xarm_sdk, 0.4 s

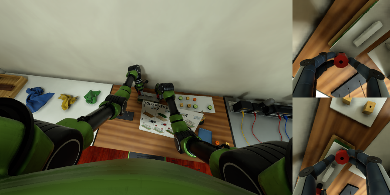R 579 -54 114, 0 0 -100, -87 -49 0, 31, tips 0 -24 145, 12 23 147, -12 24 147. L 597 114 110, 0 1 -100, -83 -56 -1, 30, tips 0 25 144, 12 -22 146, -12 -22 146. Base. Camera 99 7 956, 47 5 -88, 10 -99 0
right.set_servo_cartesian([578.7, -54.1, 114.0, -179.9, 0.1, -60.5])
right.set_gripper_position(208)
right.move_thumb(0.0, -24.4, 145.2)
right.move_index(11.5, 23.0, 147.0)
right.move_middle(-11.5, 24.2, 146.7)
left.set_servo_cartesian([596.6, 113.7, 109.8, -179.7, 0.2, -55.9])
left.set_gripper_position(200)
left.move_thumb(0.0, 24.6, 144.5)
left.move_index(11.5, -22.4, 145.6)
left.move_middle(-11.5, -22.2, 145.9)
base.move(0.0, 0.0, 0.0)

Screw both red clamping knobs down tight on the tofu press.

right.set_servo_cartesian([577.8, -55.0, 113.3, -180.2, 0.0, -15.4])
right.set_gripper_position(293)
right.move_thumb(0.0, -30.5, 145.2)
right.move_index(11.5, 30.0, 147.0)
right.move_middle(-11.5, 29.8, 146.8)
left.set_servo_cartesian([596.2, 113.4, 109.0, -180.2, 0.1, -9.8])
left.set_gripper_position(297)
left.move_thumb(0.0, 32.2, 145.5)
left.move_index(11.5, -28.4, 146.1)
left.move_middle(-11.5, -29.1, 146.4)
base.move(-0.1, -0.1, 0.0)
